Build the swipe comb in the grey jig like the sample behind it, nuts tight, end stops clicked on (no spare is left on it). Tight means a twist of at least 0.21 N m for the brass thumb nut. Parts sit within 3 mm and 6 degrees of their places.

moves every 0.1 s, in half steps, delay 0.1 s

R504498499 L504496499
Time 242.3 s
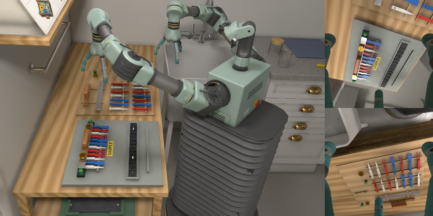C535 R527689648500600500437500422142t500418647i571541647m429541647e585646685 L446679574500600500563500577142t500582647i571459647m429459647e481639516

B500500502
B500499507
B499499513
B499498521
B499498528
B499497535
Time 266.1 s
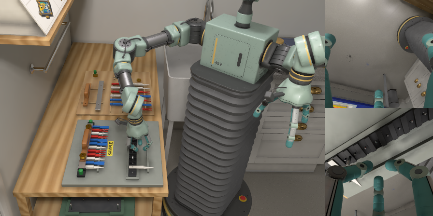C535 R494733516514598510581483556025t500480646i518510647m482510647e471650575 L598639438500600500420500560142t500582647i571459647m429459647e655599476

R498496650497500505500
R498498652497500505500
R496500651497500507500
R496500651495500507500
R496500651
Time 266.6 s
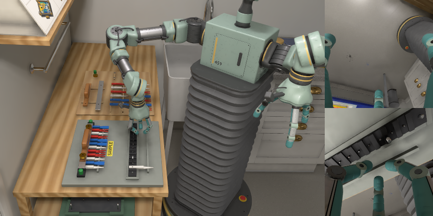C535 R494733544510599507582488556025t500479646i518510647m482510647e461647600 L598639438500600500420500560142t500582647i571459647m429459647e655599476

R498502650495500505500
R498506648497500505500
R498508648495500507500
R498510648497502507500
R498510648495500507500
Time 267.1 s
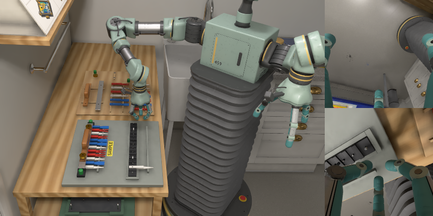C535 R493734572506600504582493557025t500479646i518510647m482510647e460647627 L598639438500600500420500560142t500582647i571459647m429459647e655599476

R498512648497500507500
R497514646495500507500
R498514640
R499516628497502507500
R500520599
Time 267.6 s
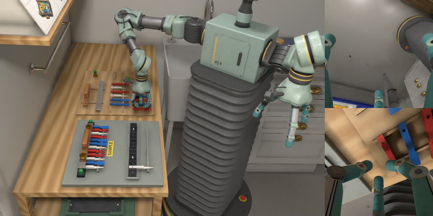C535 R492737599502600501583498556025t500479646i518510647m482510647e468647658 L598638438500600500420500560142t500582647i571459647m429459647e655599476

R499524569
R500520538
hold
hold
hold
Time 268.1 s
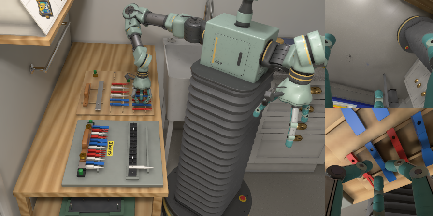C535 R491741613500600500583500556025t500479646i518510647m482510647e476646672 L598639438500600500420500560142t500582647i571459647m429459647e655599476

hold
hold
hold
hold
R502498498
R504498497
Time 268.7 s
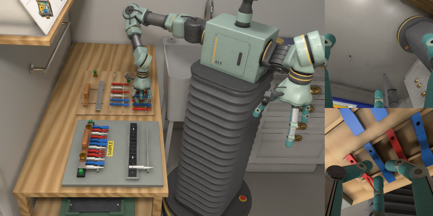C535 R491741613500600500583500556025t500479646i518510647m482510647e476646672 L598638438500600500420500560142t500582647i571459647m429459647e655599476

hold
hold
hold
hold
R500508502500498500500
R500520502
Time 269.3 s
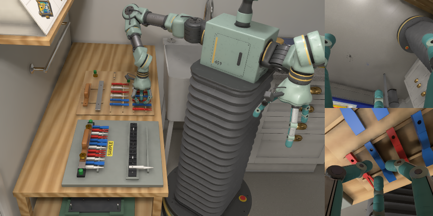C535 R491741613500600500583500556025t500479646i518510647m482510647e475646671 L598639438500600500420500560142t500582647i571459647m429459647e655599476

R500526502
R500524500
R500516500
R502510500
R502506502
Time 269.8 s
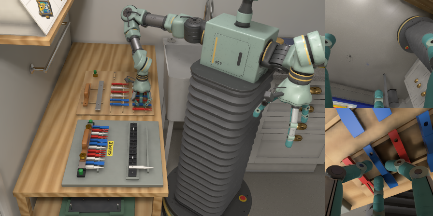C535 R491745613500600500582500557025t500479646i518510647m482510647e474647669 L598639438500600500420500560142t500582647i571459647m429459647e655599476

hold
hold
hold
Rt500504500i495497499m504498500
hold
Rt500504500i495497500m504498500
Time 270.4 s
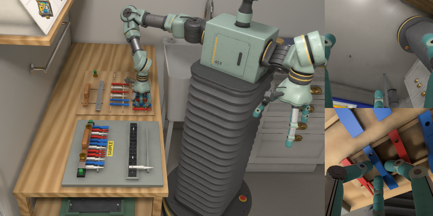C535 R491746613500600500582500557020t500481646i516509647m484508647e473648668 L598639438500600500420500560142t500582647i571459647m429459647e655599476

Rt500505500i501500500m505498500
Rt500501500i499499500m502500500
Rt500503498i494496497m505498497
Ri491495496m505498497
Rt500504498i492496497m506497497
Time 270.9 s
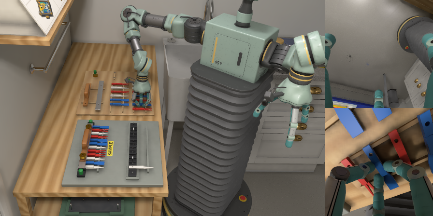C535 R491746613500600500582500557015t500484646i515508647m487506646e473648668 L598639438500600500420500560142t500582647i571459647m429459647e655599476

hold
hold
R503478493m505499498
R503458481m505500498
R504446451498500498500
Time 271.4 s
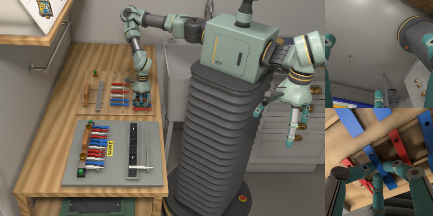C535 R491745612500600500583500556014t500485646i515508647m488505646e473647668 L598639438500600500420500560142t500582647i571459647m429459647e655599476

R505446418499500496500
R505454384499500494500
R506460363501500494500
R506466351501500492500
R508468349501500492500
